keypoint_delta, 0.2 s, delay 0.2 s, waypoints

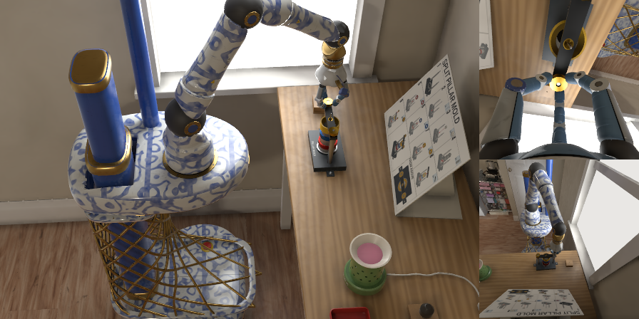R 240 1370 1429, -1 100 -1, -97 -1 23, 25, tips 0 -21 147, 17 10 147, -17 11 147. Base. Camera 1537, -2 75 66, 100 2 0

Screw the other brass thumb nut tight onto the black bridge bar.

R500500499467499485535499517t500515493i485492491m516489491 B500500500
